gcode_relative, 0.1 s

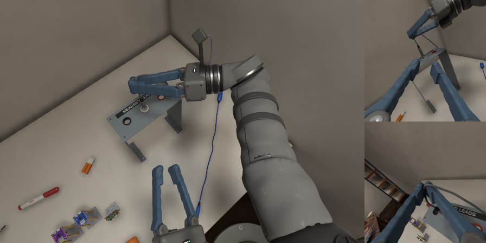R 756 -302 378, 88 45 -14, 34 -81 -47, 0. L 604 -169 316, 65 -76 -3, -64 -52 -56, 25. Camera 536 -119 785, 18 -34 -92, -89 -46 0

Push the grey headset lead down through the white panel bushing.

G4 P0
